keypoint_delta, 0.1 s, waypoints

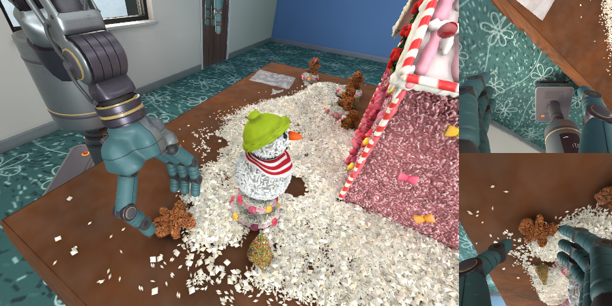R -130 456 352, 26 96 -13, 44 0 90, 112, tips 0 -72 232, 37 69 235, 0 69 235, -37 69 234. L -69 223 1473, 0 100 0, 17 0 -98, 202, tips 0 120 232, 37 -117 234, 0 -117 234, -37 -117 234. Camera 1307, 4 62 78, 100 -6 0

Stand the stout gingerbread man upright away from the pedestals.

R494500492529502509488498516t500503500i500498500m500498500r500498500 L500500500500500500500500500
